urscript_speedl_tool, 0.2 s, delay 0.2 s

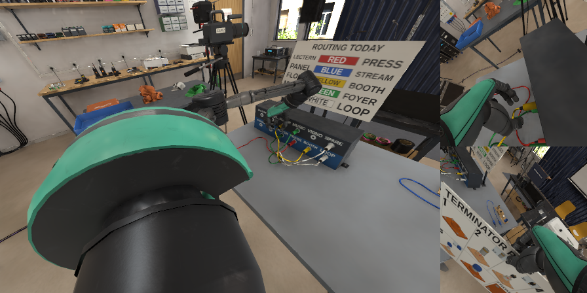R 624 107 -200, -6 100 -2, 41 4 91, 0, tips 15 40 125, 21 53 126, 4 51 123, -12 48 122, -27 49 108. L 223 371 563, 12 99 -3, 79 -12 -61, 31, tips 15 -24 124, 24 -69 125, 6 -70 125, -10 -40 65, -21 -39 59. Base. Head 69 37. Camera 479, -6 63 77, 100 9 0

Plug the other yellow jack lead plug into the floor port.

speedl(in_tool([0.000, 0.000, 0.000, 0.00, 0.00, 0.00]), a=5) # right
rq_move(255) # right
set_thumb([0.000, 0.000, 0.000]) # right
set_index([0.000, 0.000, 0.000]) # right
set_middle([0.000, 0.000, 0.000]) # right
set_ring([0.000, 0.000, 0.000]) # right
set_little([0.000, 0.000, 0.000]) # right
speedl(in_tool([-0.010, 0.003, -0.031, -0.15, -0.02, 0.01]), a=5) # left
rq_move(176) # left
set_thumb([0.000, 0.000, 0.000]) # left
set_index([0.000, 0.000, 0.000]) # left
set_middle([0.000, 0.000, 0.000]) # left
set_ring([0.000, 0.000, 0.000]) # left
set_little([0.000, 0.000, 0.000]) # left
set_base([0.000, 0.000, 0.00])
set_head([0.00, 0.00])
